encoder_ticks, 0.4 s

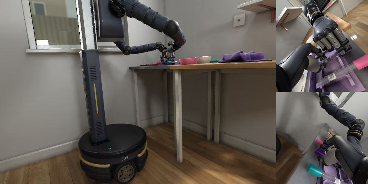R joints 52 31 -68 78 113 -62 -77, 494 -29 808, -7 32 -95, -21 92 33, 13, tips 15 32 124, 23 59 126, 6 60 125, -10 40 63, -21 39 57. L joints 42 17 -44 74 79 -59 -52, 579 -10 810, 6 -29 -96, -22 93 -29, 8, tips 16 -33 124, 26 -56 126, 10 -56 125, -10 -40 63, -21 -39 56. Torso joints 671. Base. Camera -304 -1181 807, 41 89 -17, 90 -43 -6
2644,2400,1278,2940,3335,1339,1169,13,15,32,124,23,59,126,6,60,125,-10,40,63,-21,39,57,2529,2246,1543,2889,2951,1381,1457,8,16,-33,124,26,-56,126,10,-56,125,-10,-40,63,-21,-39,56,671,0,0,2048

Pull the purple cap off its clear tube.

2637,2428,1265,2984,3338,1359,1180,0,20,66,107,20,38,117,5,42,116,-10,40,59,-21,40,54,2528,2246,1542,2889,2952,1381,1454,0,20,-70,105,20,-36,117,5,-40,116,-10,-40,59,-21,-39,54,672,0,0,2048
